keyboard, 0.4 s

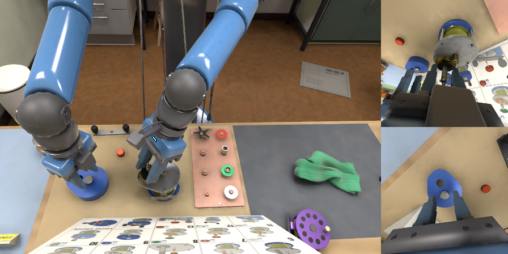R -230 541 263, 0 100 0, 39 0 92, 38. L -76 506 260, -36 89 -28, 61 0 -79, 34. Base. Camera 600, 4 79 61, 100 -4 0

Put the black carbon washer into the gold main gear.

R> f1 w1 L> f1 z15
